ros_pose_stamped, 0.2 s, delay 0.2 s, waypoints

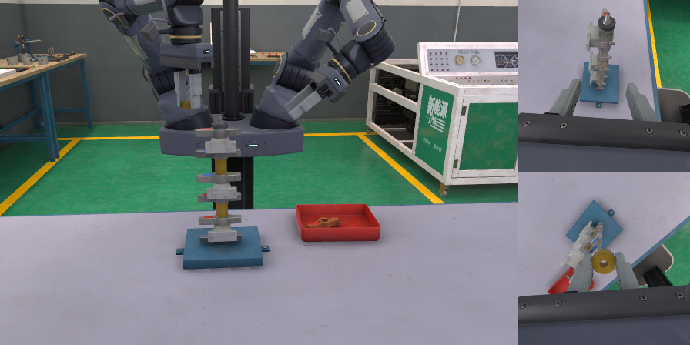R 579 -92 365, 0 0 -100, -66 -75 0, 31. L 566 134 343, 1 -77 -64, -100 -2 0, 62. Base. Camera 1557 -2 548, -94 6 -33, 6 100 0
right_pose: {position: {x: 0.5793, y: -0.0922, z: 0.3651}, orientation: {x: 0.936, y: -0.353, z: -0.001, w: 0.001}}
right_gripper: {position: 0.0305}
left_pose: {position: {x: 0.5662, y: 0.1335, z: 0.3433}, orientation: {x: 0.647, y: -0.634, z: 0.301, w: 0.296}}
left_gripper: {position: 0.0624}
base: {forward: 0.0000, left: 0.0000, turn_left: 0.000}

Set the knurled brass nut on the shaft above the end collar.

right_pose: {position: {x: 0.5726, y: -0.0367, z: 0.3601}, orientation: {x: 0.976, y: -0.219, z: -0.002, w: -0.003}}
right_gripper: {position: 0.0000}
left_pose: {position: {x: 0.5668, y: 0.1340, z: 0.3440}, orientation: {x: 0.650, y: -0.631, z: 0.304, w: 0.294}}
base: {forward: 0.0002, left: -0.0006, turn_left: 0.000}
